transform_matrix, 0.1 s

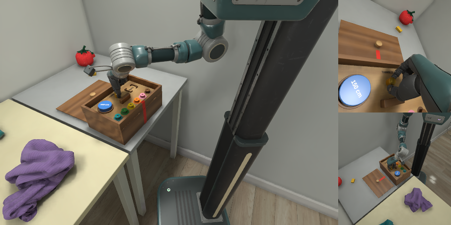R 346 -243 105, 0 0 -100, 43 -90 0, 5, tips 15 33 124, 16 62 126, 7 45 63, -10 42 56, -22 42 51. Base. Camera 190 375 550, -8 -74 -67, -100 8 3
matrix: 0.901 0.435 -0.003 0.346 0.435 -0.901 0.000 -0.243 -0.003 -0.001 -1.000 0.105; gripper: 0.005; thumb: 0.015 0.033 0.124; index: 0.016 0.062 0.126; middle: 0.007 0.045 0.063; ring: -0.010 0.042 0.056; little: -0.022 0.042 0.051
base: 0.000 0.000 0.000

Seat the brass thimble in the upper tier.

matrix: 0.901 0.435 -0.003 0.347 0.435 -0.901 0.000 -0.243 -0.003 -0.001 -1.000 0.103; gripper: 0.000; thumb: 0.015 0.034 0.124; index: 0.016 0.061 0.125; ring: -0.011 0.042 0.056
